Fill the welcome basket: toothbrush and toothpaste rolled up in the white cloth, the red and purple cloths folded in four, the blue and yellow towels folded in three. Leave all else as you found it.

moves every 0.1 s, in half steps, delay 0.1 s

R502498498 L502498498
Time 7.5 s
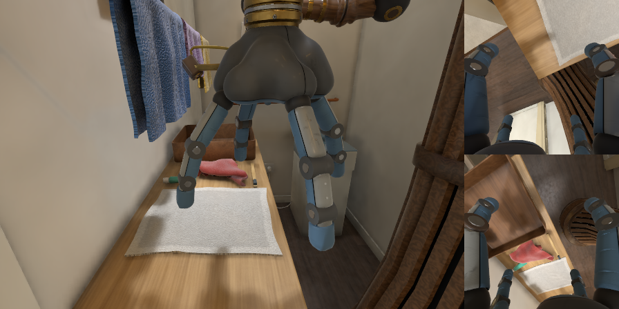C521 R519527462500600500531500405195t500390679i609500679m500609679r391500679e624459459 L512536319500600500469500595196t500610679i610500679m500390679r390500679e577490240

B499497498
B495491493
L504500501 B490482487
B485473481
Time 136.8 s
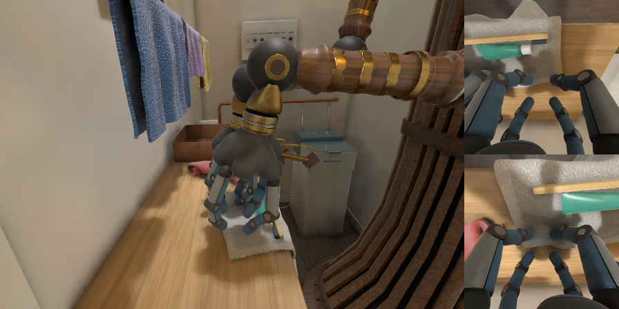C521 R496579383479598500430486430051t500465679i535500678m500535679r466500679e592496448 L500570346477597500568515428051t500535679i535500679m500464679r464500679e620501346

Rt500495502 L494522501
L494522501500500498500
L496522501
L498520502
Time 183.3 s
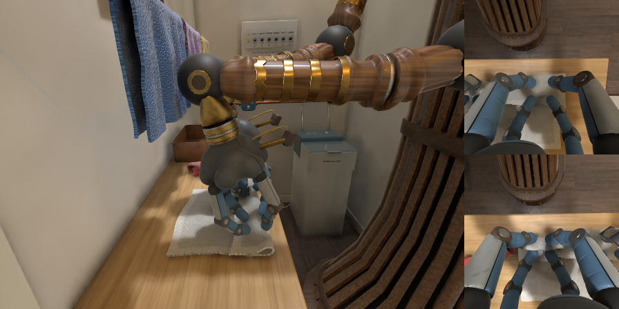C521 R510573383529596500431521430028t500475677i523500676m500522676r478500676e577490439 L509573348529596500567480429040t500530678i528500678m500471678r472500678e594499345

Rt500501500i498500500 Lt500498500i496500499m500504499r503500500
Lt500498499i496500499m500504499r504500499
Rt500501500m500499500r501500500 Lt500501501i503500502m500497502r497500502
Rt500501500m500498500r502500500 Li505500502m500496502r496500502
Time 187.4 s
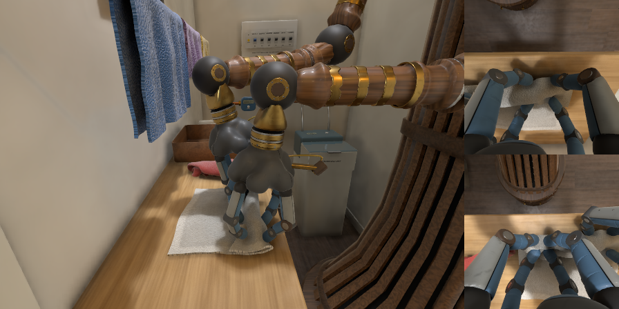C521 R510573383529596500431521430019t500480677i518500676m500518676r483501676e577490439 L510579350488599500570508429055t500536677i536501677m498462678r468500676e623501348

hold
Lt500496499i495499498m502508497
Li494499498m502509497r502500499
hold
hold
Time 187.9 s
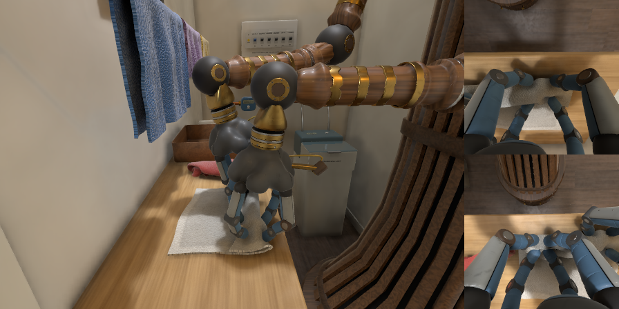C521 R510573383529596500431521430019t500480677i518500676m500518676r483501676e577490439 L510579350488599500570508429053t500534677i535501677m497462678r470500675e623501348

L502498502500500498500r501500500
L502496502501500496500
L500494502500502492500
L498490502500502490500
L498490502500500490500
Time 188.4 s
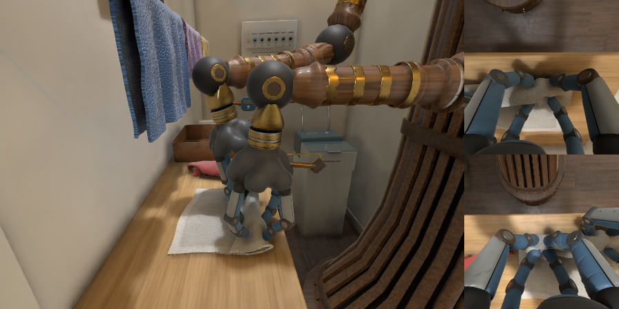C521 R510573383529596500431521430019t500480677i518500676m500518676r483501676e577490439 L510579350492600500570505428051t500534677i534501677m497463677r470500675e619501347

L500490500500500488500t500498500i496499499
L500490500500500488500t500498500
L500490502500500488500i496499499m502506499r501500500
L500490502499500485500t500498500i496499499
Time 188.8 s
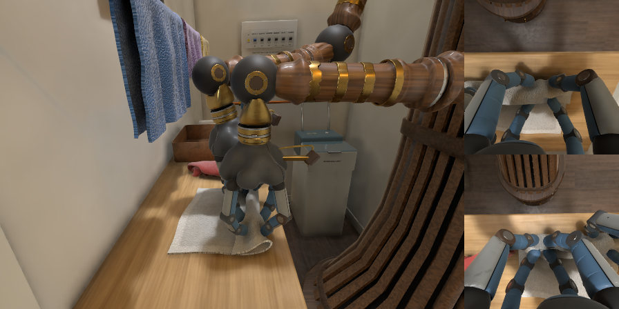C521 R510573383529596500431521430018t500480677i518500676m500518676r483501676e577490439 L510577350501600500570499429045t500532676i532501676m498467676r470500675e612501347

L500490502499500484500i496499499r502500500
L500488502500500482500t500498500m501504499
L500490502500500480500t500498500i497499500m501504499r502500500
L500490502500502482500t500498500i497499500r502500500
